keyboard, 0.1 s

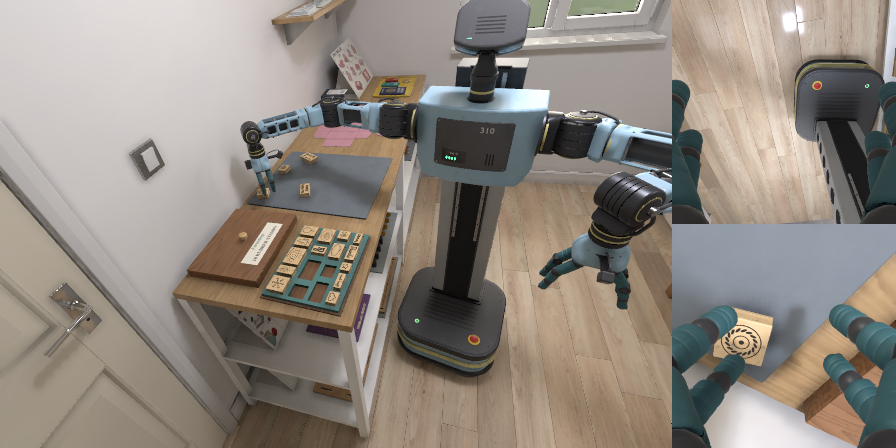R -358 702 1118, 1 100 -1, 34 -1 -94, 56, tips 19 -36 131, 19 36 131, -19 36 131, -19 -36 131. L 426 596 447, 0 100 0, -89 0 46, 112, tips 19 66 131, 19 -66 131, -19 -66 131, -19 66 131. Base. Camera 777, -8 64 77, 99 12 0

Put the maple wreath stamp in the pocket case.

R> a1 w1
